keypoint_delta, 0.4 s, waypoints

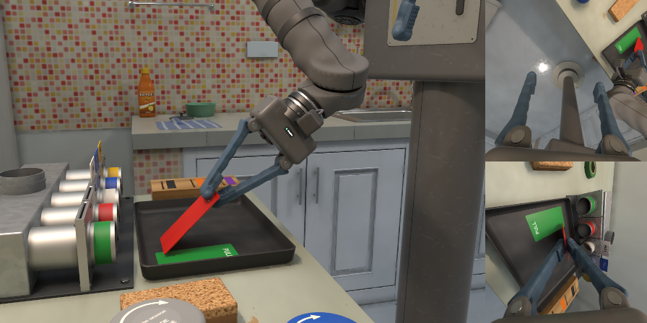R -44 184 613, -74 64 -20, -62 -76 -17, 0. L 241 -37 494, 0 100 0, -79 0 61, 124. Camera 1063, 0 22 98, 100 0 0

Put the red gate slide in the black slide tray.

R516530505514518503484482495 L500500500
